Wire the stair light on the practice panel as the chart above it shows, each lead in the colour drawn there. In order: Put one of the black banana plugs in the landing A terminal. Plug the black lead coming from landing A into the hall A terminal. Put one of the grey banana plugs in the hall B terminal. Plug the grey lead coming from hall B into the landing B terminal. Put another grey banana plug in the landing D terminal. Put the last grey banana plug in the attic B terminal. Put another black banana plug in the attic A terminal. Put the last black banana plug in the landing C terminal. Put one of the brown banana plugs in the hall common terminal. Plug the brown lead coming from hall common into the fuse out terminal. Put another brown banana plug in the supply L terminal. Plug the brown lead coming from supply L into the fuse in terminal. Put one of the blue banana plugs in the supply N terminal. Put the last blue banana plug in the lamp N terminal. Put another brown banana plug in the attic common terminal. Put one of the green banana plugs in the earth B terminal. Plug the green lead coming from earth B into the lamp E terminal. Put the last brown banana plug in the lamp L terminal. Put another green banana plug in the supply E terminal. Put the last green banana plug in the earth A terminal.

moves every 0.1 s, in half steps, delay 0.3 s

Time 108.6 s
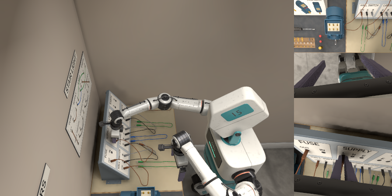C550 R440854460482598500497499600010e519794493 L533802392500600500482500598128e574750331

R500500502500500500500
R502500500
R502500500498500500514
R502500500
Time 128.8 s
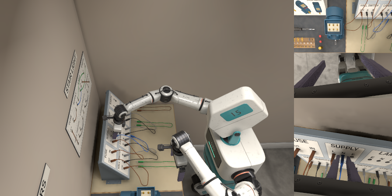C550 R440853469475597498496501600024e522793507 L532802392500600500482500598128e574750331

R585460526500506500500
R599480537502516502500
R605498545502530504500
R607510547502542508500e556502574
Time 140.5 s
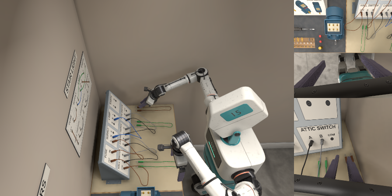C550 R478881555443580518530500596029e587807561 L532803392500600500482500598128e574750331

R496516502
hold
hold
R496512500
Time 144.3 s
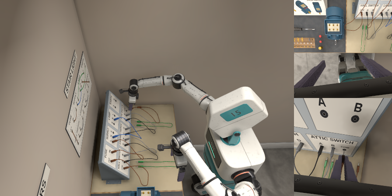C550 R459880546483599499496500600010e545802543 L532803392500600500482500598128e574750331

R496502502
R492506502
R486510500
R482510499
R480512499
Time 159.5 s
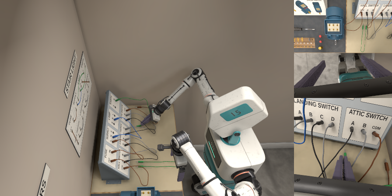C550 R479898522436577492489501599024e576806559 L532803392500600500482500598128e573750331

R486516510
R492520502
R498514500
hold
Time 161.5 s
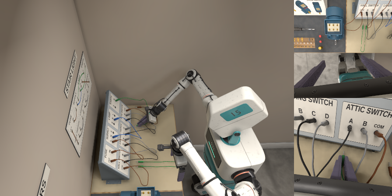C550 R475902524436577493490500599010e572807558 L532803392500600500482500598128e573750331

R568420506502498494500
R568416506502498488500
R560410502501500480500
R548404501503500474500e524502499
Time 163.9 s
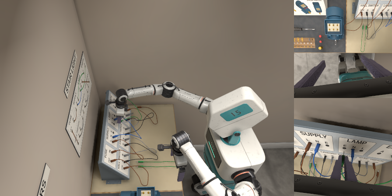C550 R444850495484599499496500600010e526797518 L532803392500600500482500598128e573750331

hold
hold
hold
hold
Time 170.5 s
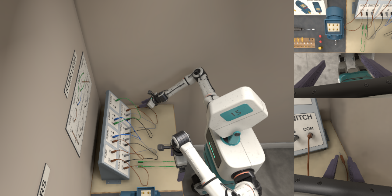C550 R478895568437571531544500590033e582806561 L532803392500600500482500598128e573750331

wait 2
R492508504
R484518506
R478528509
R478534511500498500500
R486532508
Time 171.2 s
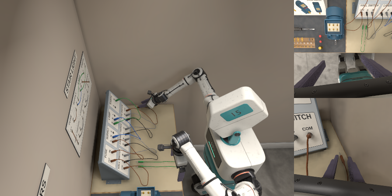C550 R477896569437571531544500590033e581806560 L532803392500600500482500598128e573750331

R492526504
hold
R500506502
hold
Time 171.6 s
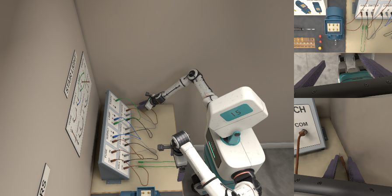C550 R473903570436571530543500590033e574807559 L532803392500600500482500598128e573750331

R500502502500500500467
hold
hold
hold
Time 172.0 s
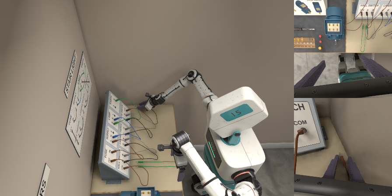C550 R473904570436571530543500590033e573808558 L532803392500600500482500598128e573750331

hold
hold
hold
hold
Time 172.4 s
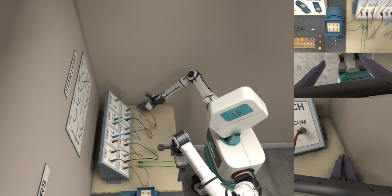C550 R473904570436571530543500590010e573808558 L532802392500600500482500598128e573750331

R502486498
R512468494
R532446483
R549430475
R551416471498500496500
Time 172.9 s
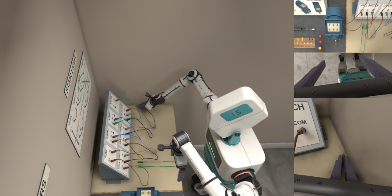C550 R473903570436571530543500590010e574808559 L532803392500600500482500598128e573750331

R543406471496500492500e576498504
R517398476494500486500
R493394480491500480500
R481394483489500474500
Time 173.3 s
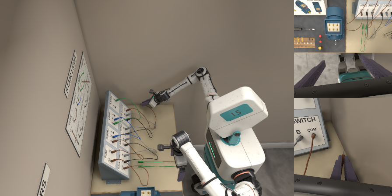C550 R483888566437572530543500590010e589805562 L532803392500600500482500598128e573750331

R477392481487500474500
R473396469487494474500
R469406455491488476500
R460428435493480478500
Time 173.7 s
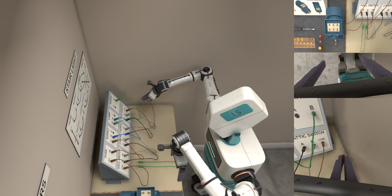C550 R483865561448581526544500590010e591805562 L532803392500600500482500598128e573750331

R456450415495472480500
R453468405498466484500
R453482401498464486500e419476460
R451488401496464488500e423474456
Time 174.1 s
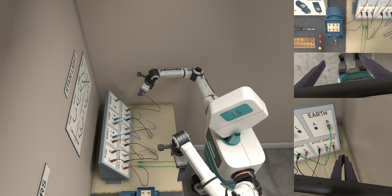C550 R477845551462591514535500594010e573802558 L532803392500600500482500598128e573750331

R447494403498466490500
R436514418498476494500
R424532434498488496500
R427538458500496500500
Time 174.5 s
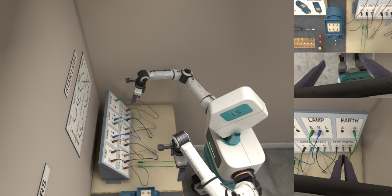C550 R465840527472596502505500600010e550796547 L532802392500600500482500598128e573750331

R437536476
R452528489
R466520497500500502500
R482510503
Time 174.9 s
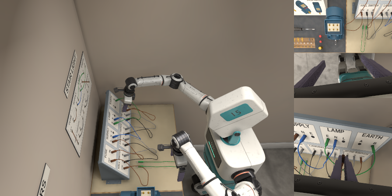C550 R451845514475597499496500600010e538797536 L532803392500600500482500598128e573750331

hold
hold
hold
R500502500
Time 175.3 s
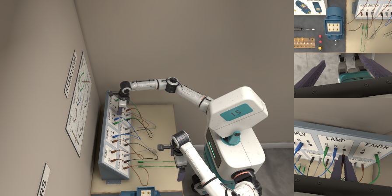C550 R443850513475597499496500600010e533798530 L532803392500600500482500598128e573750331

R498506500500500498500
R490508500
R484510498
R480512499
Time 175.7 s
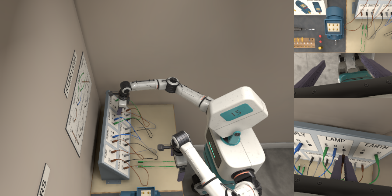C550 R443850513474597499496500600010e533798530 L532803392500600500482500598128e573750331

R478514499500500502500
R476516499500500504500
R476516499500500506500
R480514501500500506500
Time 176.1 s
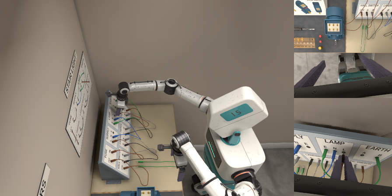C550 R440852513475597499496500600010e530799525 L532802392500600500482500598128e573750331

R482512501
hold
hold
R492506500500500502500
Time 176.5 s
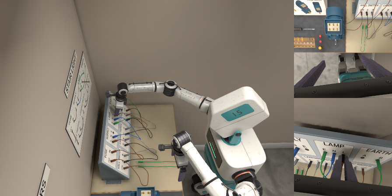C550 R439853513474597499496500600010e529799524 L533802392500600500482500598128e573750331

R500500500500500500500
R502498500e506492510
R502498500500500500514
hold
hold
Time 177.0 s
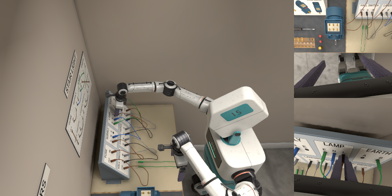C550 R439853513475597499496500600010e529799524 L532803392500600500482500598128e573750331

hold
hold
hold
hold
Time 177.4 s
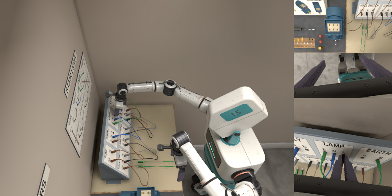C550 R439853513475597499496500600015e529798525 L532803392500600500482500598128e573750331

R508490502
R520474499
R538458495
R556450488500500500476
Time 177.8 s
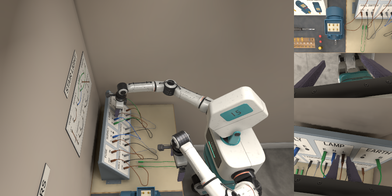C550 R439853513475597499496500600024e529798525 L532803392500600500482500598128e573750331

R571460470
R579476448
R576492428498504500500e525496527
R568502414498506500500e514494514
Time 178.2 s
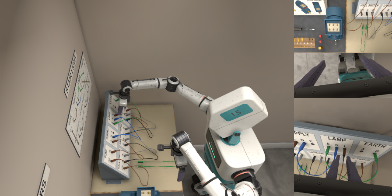C550 R447845512475597499496500600024e535796532 L532803392500600500482500598128e573750331

R563508406500506500500
R559510404500508500500
R557510404498508500500
R557510404498508500500
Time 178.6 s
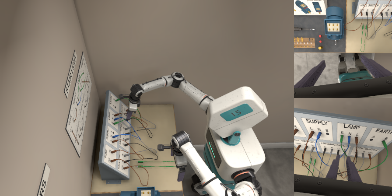C550 R463842497473596500499500600024e541795539 L532803392500600500482500598128e573750331

R559510406500506500500
R557508406500506502500e469488459
R557508406498508502500e467484451
R557510406498508502500
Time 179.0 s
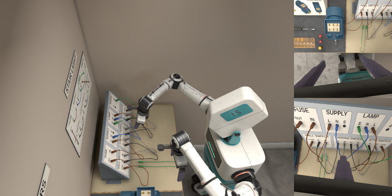C550 R476844476472596502505500600000e537795535 L532803392500600500482500598128e573750331

R557520410500508504500
R554532418500506506500
R546554439500504514500
R535576461503504522500
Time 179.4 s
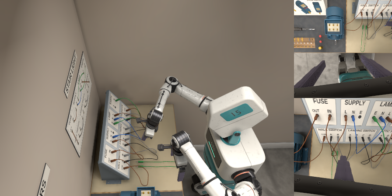C550 R489845456470595503511500599000e530792525 L532802392500600500482500598128e573750331

R523592481503502526500e483538468
R514598496503500528500e487544476
R504594500503500528500e487548472
R498582498503500526500
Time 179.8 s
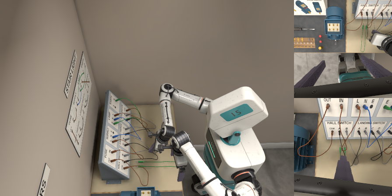C550 R499857442460591507515499599000e523796512 L532803392500600500482500598128e573750331

R494560498503498520500
R494536498500498514500
R496518502
hold
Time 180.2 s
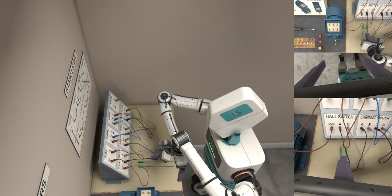C550 R500879441440580509515500599000e520809505 L532803392500600500482500598128e573750331

hold
hold
R490510500
R478526503502502500500
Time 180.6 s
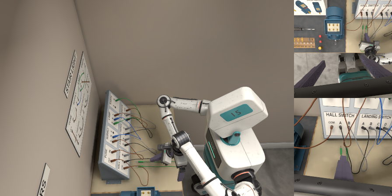C550 R499883441437577509515501599000e520811504 L532803392500600500482500598128e573750331

R464544505
R454554505500500500524e504518504
R458552505e504516504
R466542505e502512500
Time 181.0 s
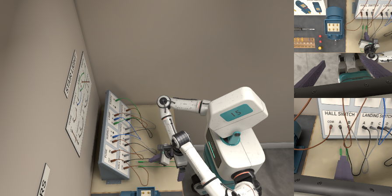C550 R496886441437577510516500599000e521812504 L532803392500600500482500598128e573750331

R470534507498500500500
R472528511
R477518521
R479508527
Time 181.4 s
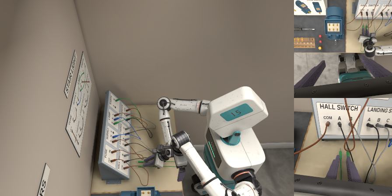C550 R487897443437577510516500599024e521815504 L532803392500600500482500598128e573750331

R483506526
R485508522
R490516514
R494520506
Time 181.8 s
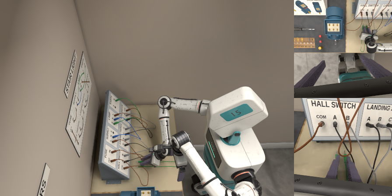C550 R482901447437577510516500599024e522817508 L532803392500600500482500598128e573750331

R498514502
hold
hold
R500500500500500500476
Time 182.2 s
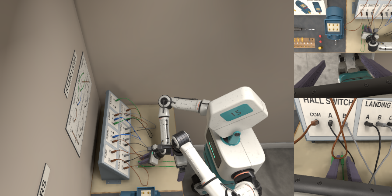C550 R480904450437577510516500599024e523818511 L532803392500600500482500598128e573750331

hold
hold
hold
hold
hold
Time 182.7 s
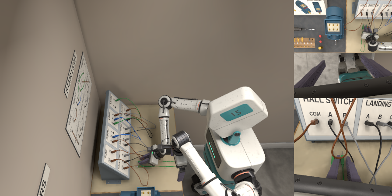C550 R480904450437577510516500599010e524818510 L532803392500600500482500598128e573750331

R504488496
R508476488e494484490
R517478470
R527484453
R537472459
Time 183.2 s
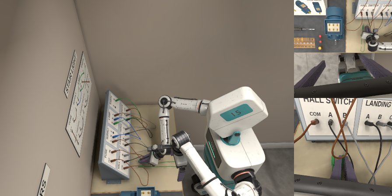C550 R480903450437577510516501599010e523818510 L532803392500600500482500598128e573750331

R545452473
R558432482500500498500e492468488
R566418488500500496500e494462488
R560408494500502488500e496454504
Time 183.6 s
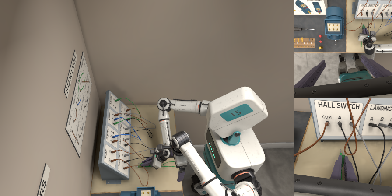C550 R487896441437577510516500599010e521816504 L532803392500600500482500598128e573750331

R550404499497502478500e500444516
R528400501497500472500
R506394502497500468500
R486394504495500468500
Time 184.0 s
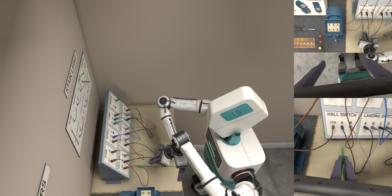C550 R501878439442581509516501599010e520806504 L532803392500600500482500598128e573750331

R472398513495498470500
R453416531497494476500
R435438550497492480500
R424462564498490486500
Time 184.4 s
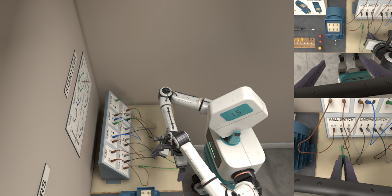C550 R502858439459591507516500599010e522797510 L532803392500600500482500598128e573750331

R420478572500488492500e521494539
R418486576500488494500
R418486574500488494500
R416490572500486494500
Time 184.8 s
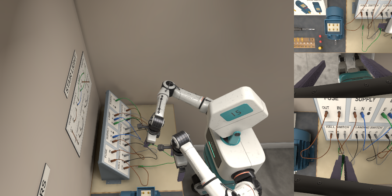C550 R489843449475597502510500600010e526793519 L532803392500600500482500598128e573750331

R414496570502488494500
R412514563502492496500
R413532550
R423540532502498502500
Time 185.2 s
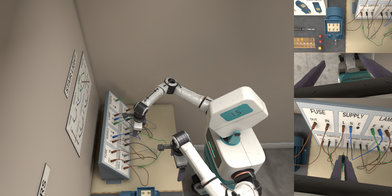C550 R468840468481598499499501600010e529793523 L532802392500600500482500598128e573750331

R434538516
R450530505
R466522499
R482510499
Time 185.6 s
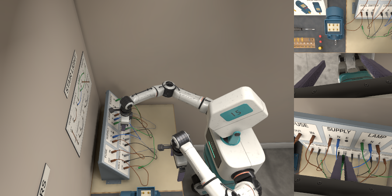C550 R451846478484599499496501600010e524796515 L532803392500600500482500598128e573750331

hold
R500500498
hold
hold
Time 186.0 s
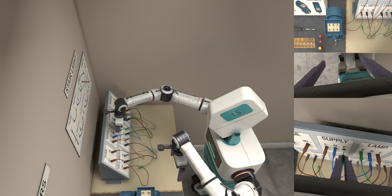C550 R444850478483598499496500600010e523797511 L532803392500600500482500598128e573750331

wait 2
R500502498
hold
R500500500
hold
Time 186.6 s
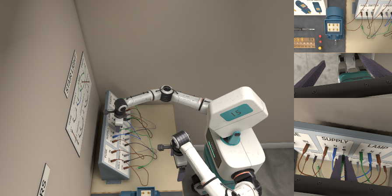C550 R444850478482598499496500600010e523797511 L532803392500600500482500598128e573750331

hold
R498502500
R496504500500500498500
R490508500
R484510500
R480510501
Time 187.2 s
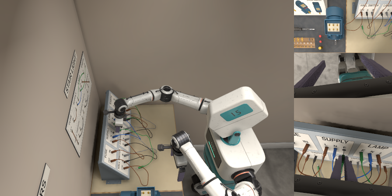C550 R444851478483598499496500600010e523797511 L532803392500600500482500598128e573750331

R480512499500500502500
R476514499500500504500
R476516499500500506500
R480514501
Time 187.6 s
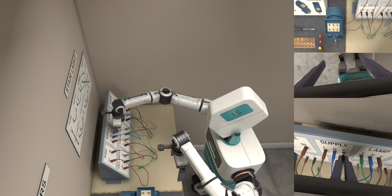C550 R441853478484599499496500600010e521798505 L532802392500600500482500598128e573750331

R484510500498500506500
hold
hold
R492504500500498502500
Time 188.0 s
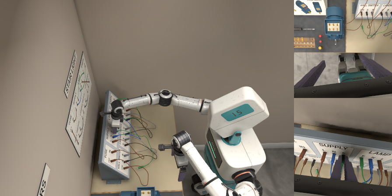C550 R439854478483599499496500600010e520798503 L533802392500600500482500598128e573750331

R500500500500498500500e502492508
R502498500500500500500
R502498500500500500514
hold
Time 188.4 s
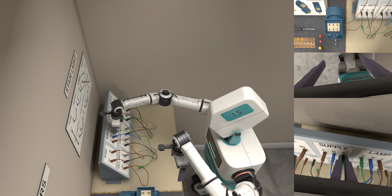C550 R439854478484599499495500600010e520798503 L532803392500600500482500598128e573750331

hold
hold
hold
hold
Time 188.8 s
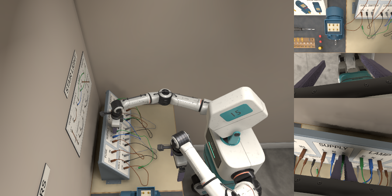C550 R439854478483599499495500600010e520797504 L532803392500600500482500598128e573750331

R502498500
R508488500
R518474499
R536458497
